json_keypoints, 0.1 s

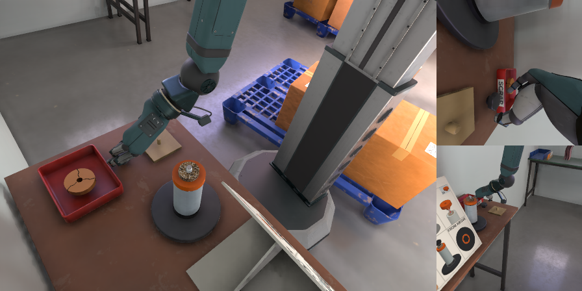R 669 -70 850, 38 -52 -76, 82 58 2, 38, tips 15 10 125, 15 83 126, 7 43 74. Camera 749 328 1329, -43 -49 -76, -83 55 12
{"arm": {"points": [623.2, -7.6, 942.1, 645.4, -86.6, 849.9, 692.8, -53.2, 851.0], "thumb": [14.7, 10.3, 124.6], "index": [15.1, 83.2, 125.6], "middle": [6.5, 43.3, 74.0]}}

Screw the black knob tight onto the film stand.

{"arm": {"points": [624.6, -11.6, 940.1, 646.1, -90.8, 847.8, 693.8, -57.8, 848.8], "thumb": [14.5, 10.1, 124.6], "index": [15.1, 83.7, 125.6], "middle": [6.5, 43.3, 74.2]}}
